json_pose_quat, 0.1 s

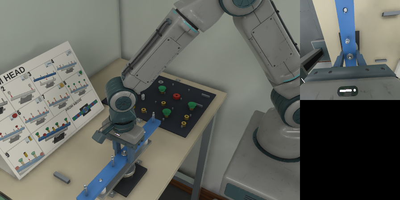R 443 300 98, 0 -1 -100, 100 -1 0, 36. Base. Camera 97 761 738, 40 -69 -60, -86 -51 2
{"arm": {"position": [0.443, 0.300, 0.098], "rotation": [0.003, 0.711, 0.704, -0.003], "gripper": 0.036}, "base": [0.000, 0.000, 0.000]}

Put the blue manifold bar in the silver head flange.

{"arm": {"position": [0.443, 0.302, 0.097], "rotation": [0.004, 0.711, 0.704, -0.002], "gripper": 0.026}}
